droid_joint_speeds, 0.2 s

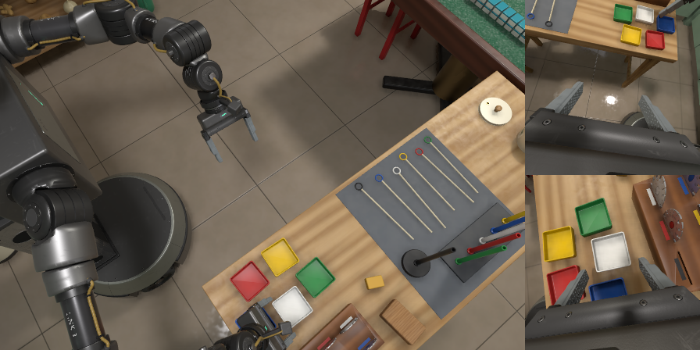R joints -54 63 76 104 -78 -5 -102, 319 -690 65, 54 -1 -84, -2 -100 0, 90. L joints 90 -19 -71 61 -69 -1 -104, 482 -282 163, -3 -62 -79, -100 5 -1, 100. Torso joints 593. Camera 291 -668 1045, 21 30 -93, 81 -59 -1

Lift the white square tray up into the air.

[0.00, 0.19, -0.29, -0.13, 0.10, -0.06, 0.03, 0.18, 0.00, -0.01, 0.00, -0.02, 0.00, 0.01, -0.01, 0.09, 0.000]
